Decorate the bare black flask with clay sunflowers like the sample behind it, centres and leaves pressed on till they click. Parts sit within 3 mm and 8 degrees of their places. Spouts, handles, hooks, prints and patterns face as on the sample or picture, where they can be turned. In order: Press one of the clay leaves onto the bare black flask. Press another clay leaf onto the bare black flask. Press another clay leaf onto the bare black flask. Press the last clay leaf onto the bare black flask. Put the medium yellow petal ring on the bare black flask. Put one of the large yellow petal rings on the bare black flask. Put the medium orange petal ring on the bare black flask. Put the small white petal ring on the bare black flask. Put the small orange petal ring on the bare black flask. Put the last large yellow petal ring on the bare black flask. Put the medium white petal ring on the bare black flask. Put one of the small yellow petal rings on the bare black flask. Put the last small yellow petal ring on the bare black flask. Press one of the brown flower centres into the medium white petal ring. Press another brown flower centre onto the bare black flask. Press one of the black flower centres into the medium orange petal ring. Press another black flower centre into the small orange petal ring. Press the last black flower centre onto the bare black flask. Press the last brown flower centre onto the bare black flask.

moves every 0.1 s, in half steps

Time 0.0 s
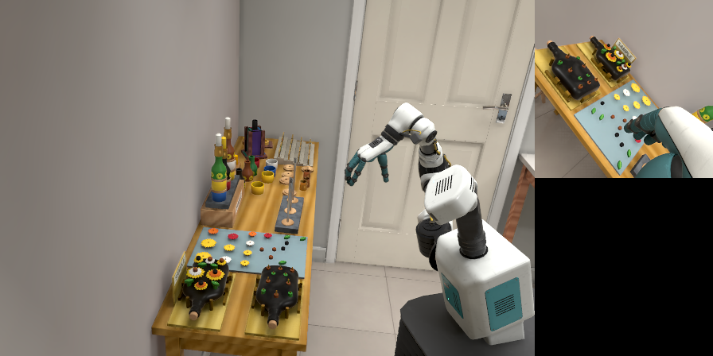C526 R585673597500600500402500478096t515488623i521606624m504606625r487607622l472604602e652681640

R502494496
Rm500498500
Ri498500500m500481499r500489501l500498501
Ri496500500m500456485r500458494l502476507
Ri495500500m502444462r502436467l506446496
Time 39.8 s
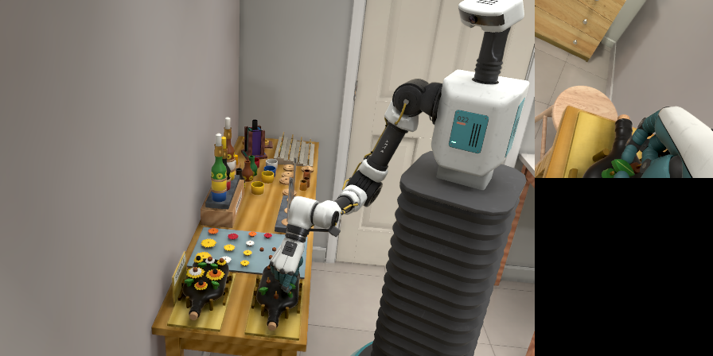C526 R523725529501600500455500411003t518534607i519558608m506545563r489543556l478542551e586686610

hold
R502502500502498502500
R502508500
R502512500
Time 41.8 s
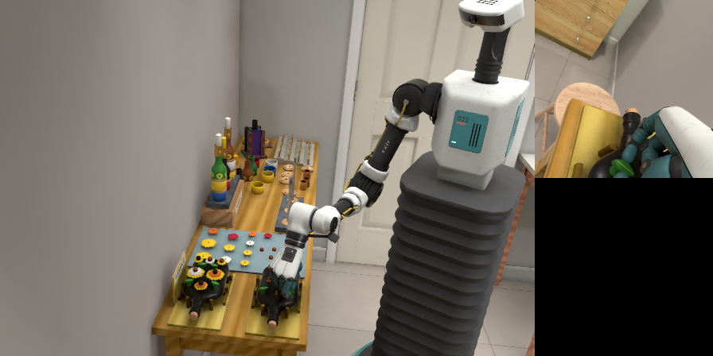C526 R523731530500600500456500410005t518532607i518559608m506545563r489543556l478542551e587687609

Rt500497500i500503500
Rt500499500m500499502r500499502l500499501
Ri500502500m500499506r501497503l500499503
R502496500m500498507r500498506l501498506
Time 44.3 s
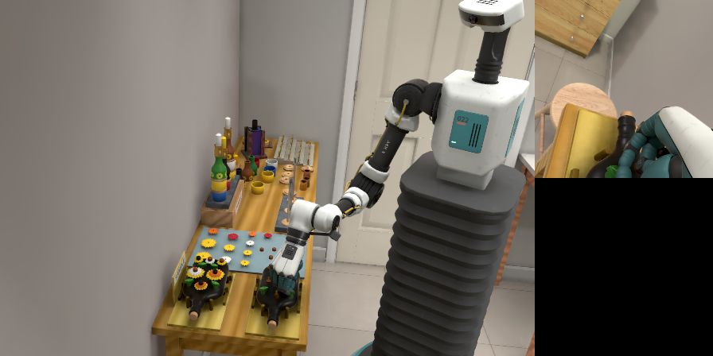C526 R523728529500600500453500412000t517540607i519552609m506543574r490540566l479538560e587687609

R502504500t501502498i501496498m500500497r500500497l500501498
R502506500l501500497
R502510504t500502499m500500497r500500497l501500497
R502516508t500504498i500496498m500500497r500501498
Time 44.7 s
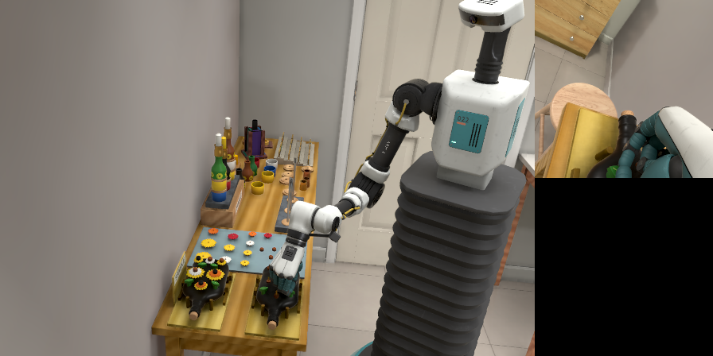C526 R523729529500600500453500412000t518540606i520551608m506543571r490540563l479539557e588687609

R502524512t501510494i502491494m500500497r500501498l500501498
R502528514t502515491i503486490m500500497r500500497l500500498
R502530514m500500497r500500497l500500498
Ri503486492m500500497l500501498
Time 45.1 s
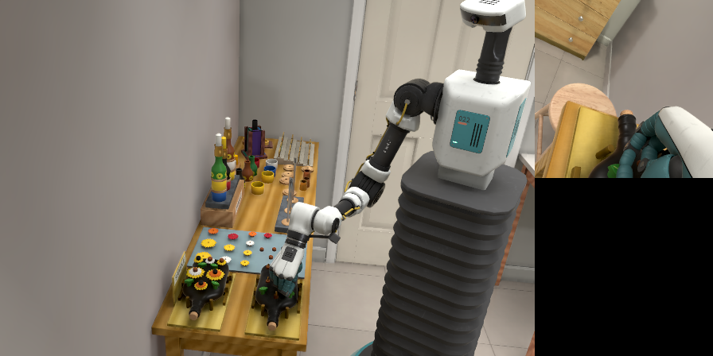C526 R523730529499600499453498412000t518541605i520551606m506543568r490540561l479539555e587687610

Rm500500497r500501497l500501498
Rm500500497l500501498
Rr500501498l500501498
R502524512i503487493m500501499
R504504504t501508496i501493496m500500502r500500501l500500501
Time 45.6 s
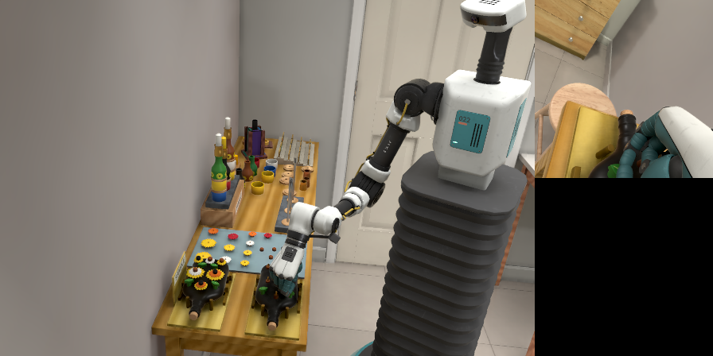C526 R523730529499600499453499412000t518541605i519551606m507544564r490541557l478541552e587687610

R504484498t500497500i499505500m500500507r500500504
R504468500500502498500t499488503i497514502m500500506r500499504l500499504
R504456504498506500500t500486503i496515502m500500506r500499507l500499503
R510458518500512502500t500489503m500500505
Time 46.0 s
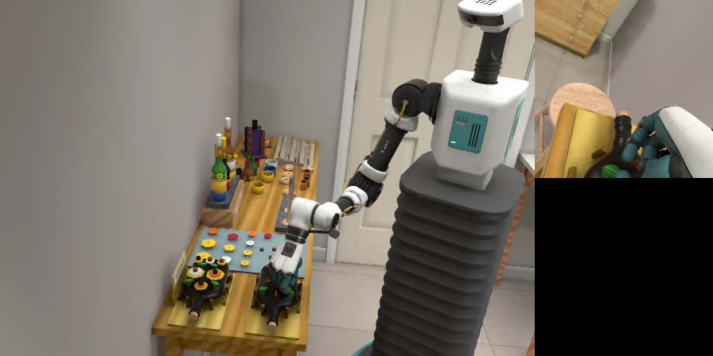C526 R523726530500600500451500413006t517532607i518562608m507544571r490540562l478540555e587687610

R511466530500516502500t500496499i499504500r499501503l500500502
R511474544500524500500r500500501
R511480554500530500500l500500502
R513484562500534500500
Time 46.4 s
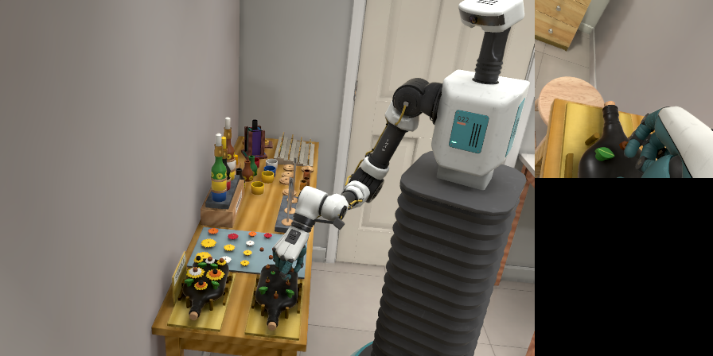C526 R525720538500600500438500422012t517528606i517566608m507543574r490540566l478540557e589686618

R513490566500536500500l501499502
R515494568502538500500
R515498570502540500500
R515502570500540500500
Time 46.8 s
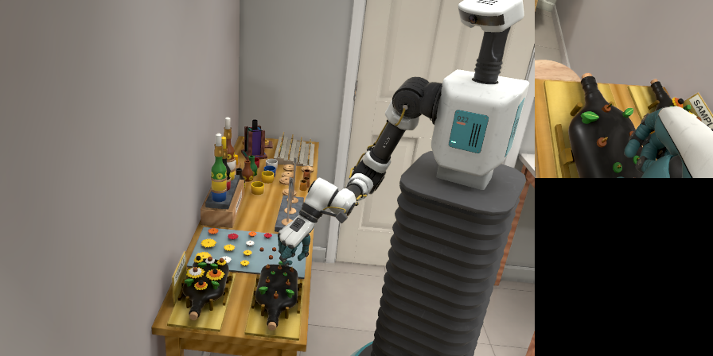C526 R527719550500600500422500438012t517528606i517566608m507543574r490540566l479539559e593684631

R515506568500538500500
R515510568500538500500
R513512568502538500500
R513516568502540500500
